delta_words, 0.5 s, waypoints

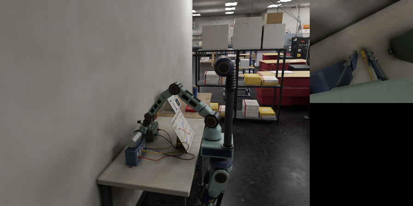R -170 907 1946, -34 92 16, 44 0 90, 30. Base. Camera 1819, -1 27 96, 100 4 0

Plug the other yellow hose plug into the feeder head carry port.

R right 12 down 30 near 4 tipaway 1 ccw 3 tipleft 1 B500500500
